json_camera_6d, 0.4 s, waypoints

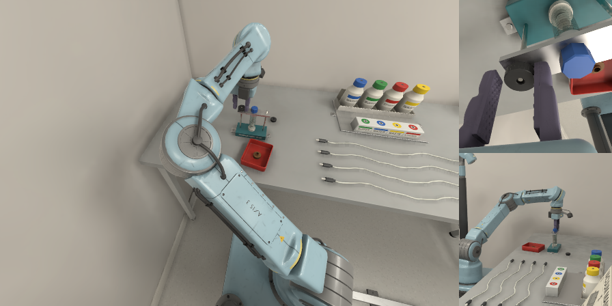R 56 -161 585, 0 61 79, 94 28 -21, 31. Camera 489, 0 -61 -79
{"arm": {"position": [0.056, -0.161, 0.585], "rotation": [0.347, -0.740, 0.575, 0.938, 0.275, -0.212], "gripper": 0.031}}

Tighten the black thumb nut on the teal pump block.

{"arm": {"position": [0.066, -0.181, 0.569], "rotation": [0.009, -0.790, 0.613, 1.000, 0.006, -0.007], "gripper": 0.040}}
